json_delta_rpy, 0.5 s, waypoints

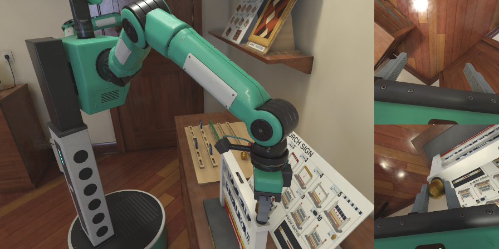R 1 -930 299, 0 0 -100, 82 58 0, 29. L 477 375 434, 0 0 -100, 0 100 0, 110. Base. Camera -369 -1130 705, 58 68 -44, 74 -67 -5

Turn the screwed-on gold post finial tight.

{"right": {"position": {"x": 0.1, "y": 0.0, "z": 0.0}, "rotation": {"roll": 0.1, "pitch": 0.1, "yaw": 0.0}, "grip": 0.40}, "left": {"position": {"x": -0.1, "y": 0.0, "z": 0.0}}}
